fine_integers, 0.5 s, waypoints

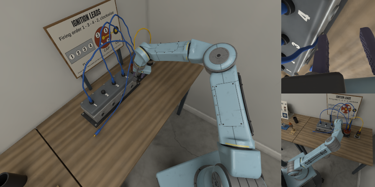R 700 154 154, 27 28 -92, -24 -91 -34, 42. Base. Camera 123 258 711, 60 -13 -79, -29 -95 -6
69998,15429,15358,-27732,4031,-3301,4151,0,0,0

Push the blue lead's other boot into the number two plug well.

60154,27936,12363,-25144,9396,2738,4151,10,20,-1
